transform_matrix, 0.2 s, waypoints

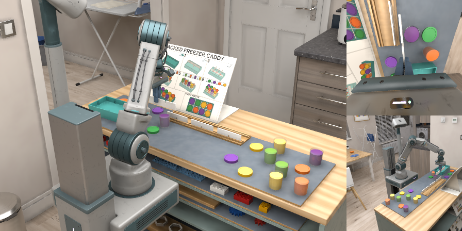R 486 245 110, -1 0 -100, -100 -4 1, 3. Base. Camera -840 -948 910, 69 57 -44, 63 -78 -2
matrix: 0.042 -0.999 -0.009 0.486 -0.999 -0.042 0.002 0.245 -0.002 0.009 -1.000 0.110; gripper: 0.003
base: 0.000 0.000 0.000

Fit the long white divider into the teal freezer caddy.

matrix: 0.056 -0.998 -0.003 0.465 -0.998 -0.056 0.014 0.300 -0.014 0.002 -1.000 0.111; gripper: 0.000
